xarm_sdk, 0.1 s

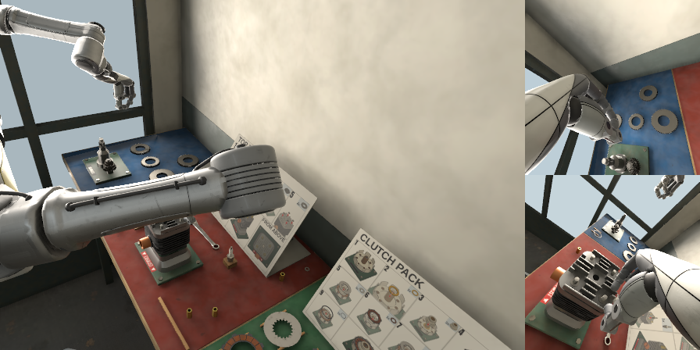R 495 -27 1038, 0 3 -100, 1 100 3, 14, tips 16 28 122, 18 69 123, 7 47 79, -11 43 70. L 504 439 1169, 0 0 -100, -87 -50 0, 0, tips 19 -45 122, 19 -58 124, 7 -47 74, -11 -45 65. Base. Camera 155 -748 1757, 53 62 -58, 80 -59 11
right.set_servo_cartesian([495.1, -26.5, 1037.9, 178.5, -0.1, 179.7])
right.set_gripper_position(115)
right.move_thumb(15.9, 27.7, 122.0)
right.move_index(18.4, 69.0, 122.8)
right.move_middle(6.5, 46.9, 78.7)
right.move_ring(-10.5, 43.5, 70.2)
left.set_servo_cartesian([504.2, 439.0, 1169.0, -179.9, -0.2, -59.9])
left.set_gripper_position(0)
left.move_thumb(18.7, -44.9, 122.3)
left.move_index(19.4, -57.6, 124.1)
left.move_middle(6.7, -47.3, 73.8)
left.move_ring(-10.6, -44.5, 65.2)
base.move(0.0, 0.0, 0.0)

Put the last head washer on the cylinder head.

right.set_servo_cartesian([506.9, -41.2, 1058.2, 178.7, 0.3, 196.2])
right.set_gripper_position(55)
right.move_thumb(16.6, 32.8, 121.1)
right.move_index(18.6, 65.7, 121.7)
right.move_middle(6.5, 46.9, 75.5)
right.move_ring(-10.5, 43.2, 67.6)
left.set_servo_cartesian([503.7, 439.0, 1169.3, -179.9, -0.2, -59.9])
left.move_thumb(19.7, -47.3, 121.6)
left.move_index(20.4, -55.6, 122.1)
left.move_middle(6.6, -47.3, 73.7)
left.move_ring(-10.5, -44.7, 65.9)
base.move(0.1, 0.0, 0.0)
